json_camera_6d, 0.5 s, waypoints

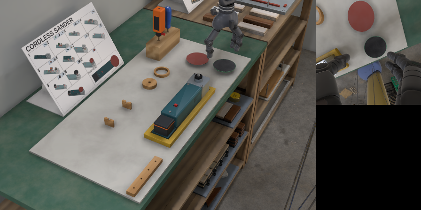R 267 -230 1910, 1 78 63, 87 -32 38, 102, tips 0 -63 177, 15 62 178, -15 61 178. Base. Camera 1158, 0 -77 -63
{"arm": {"position": [0.267, -0.230, 1.910], "rotation": [-0.497, -0.540, 0.679, 0.867, -0.316, 0.385], "gripper": 0.102, "thumb": [0.000, -0.063, 0.177], "index": [0.015, 0.062, 0.178], "middle": [-0.015, 0.061, 0.178]}, "base": [0.000, 0.000, 0.000]}

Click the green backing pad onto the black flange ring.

{"arm": {"position": [0.286, -0.198, 1.970], "rotation": [-0.498, -0.547, 0.673, 0.867, -0.317, 0.384], "gripper": 0.102, "thumb": [0.000, -0.063, 0.176], "index": [0.015, 0.063, 0.178], "middle": [-0.015, 0.062, 0.178]}, "base": [0.000, 0.000, 0.000]}
